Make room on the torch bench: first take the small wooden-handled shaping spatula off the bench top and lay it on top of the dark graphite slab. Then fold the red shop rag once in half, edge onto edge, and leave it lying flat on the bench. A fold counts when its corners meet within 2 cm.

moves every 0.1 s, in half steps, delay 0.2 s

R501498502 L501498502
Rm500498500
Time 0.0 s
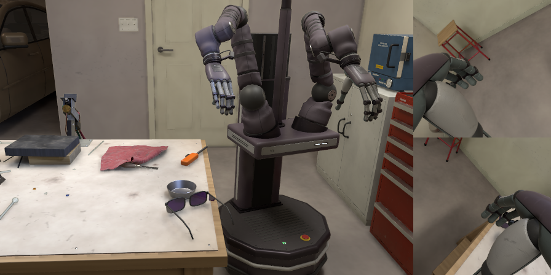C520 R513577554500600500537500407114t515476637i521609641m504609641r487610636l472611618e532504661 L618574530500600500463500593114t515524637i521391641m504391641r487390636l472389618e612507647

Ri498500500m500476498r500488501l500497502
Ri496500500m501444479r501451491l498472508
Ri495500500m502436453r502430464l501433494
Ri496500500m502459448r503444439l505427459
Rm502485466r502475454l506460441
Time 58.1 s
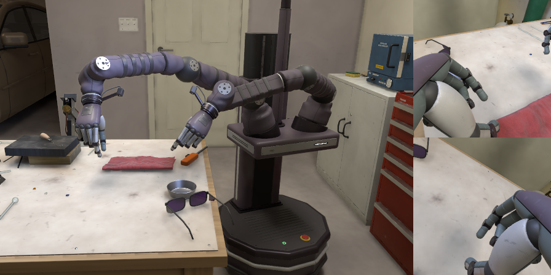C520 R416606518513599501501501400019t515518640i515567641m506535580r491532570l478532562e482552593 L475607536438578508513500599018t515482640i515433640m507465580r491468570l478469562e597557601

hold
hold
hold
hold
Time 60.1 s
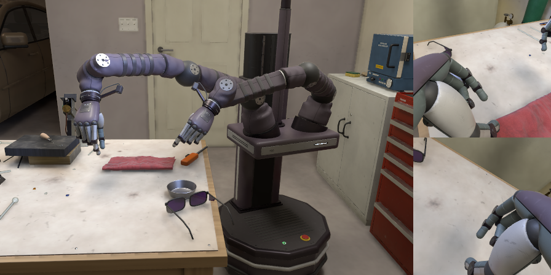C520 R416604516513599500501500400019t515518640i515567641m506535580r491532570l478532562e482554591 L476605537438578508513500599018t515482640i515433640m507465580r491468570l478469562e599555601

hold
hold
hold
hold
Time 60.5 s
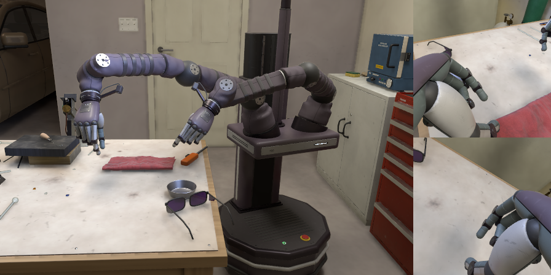C520 R416604516513599500501500400019t515518640i515567641m506535580r491532570l478532562e482554591 L476605537438578508513500599018t515482640i515433640m507465580r491468570l478469562e599555601

hold
hold
hold
hold
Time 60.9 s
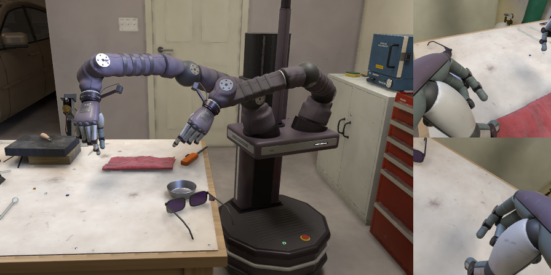C520 R416604516513599500501500400019t515518640i515567641m506535580r491532570l478532562e482554591 L476605537438578508513500599018t515482640i515433640m507465580r491468570l478469562e599555601

done
